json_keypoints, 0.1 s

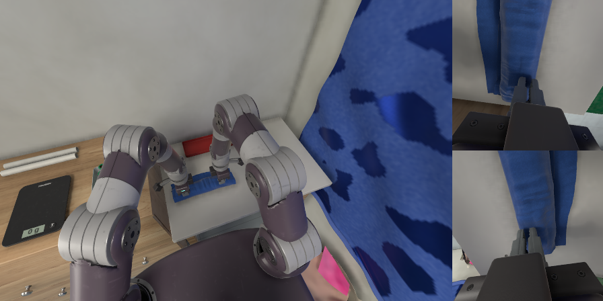R 425 -153 49, -1 0 -100, 100 -2 -1, 9. L 424 16 50, 1 0 -100, -100 3 -1, 9. Base. Head -20 52. Camera 15 -27 824, 58 -21 -79, -34 -94 0
{"right": {"points": [426.1, -152.8, 168.9, 410.6, -152.8, 49.0, 439.4, -153.3, 48.7]}, "left": {"points": [422.1, 16.6, 169.9, 409.0, 16.4, 49.7, 438.3, 15.5, 50.1]}, "base": [0.0, 0.0, 0.000], "head": [-0.350, 0.908]}

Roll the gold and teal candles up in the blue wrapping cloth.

{"right": {"points": [438.4, -152.4, 172.6, 422.6, -152.4, 52.8, 452.0, -152.9, 52.5]}, "left": {"points": [434.6, 16.9, 173.6, 421.2, 16.8, 53.4, 450.8, 15.9, 53.8]}}
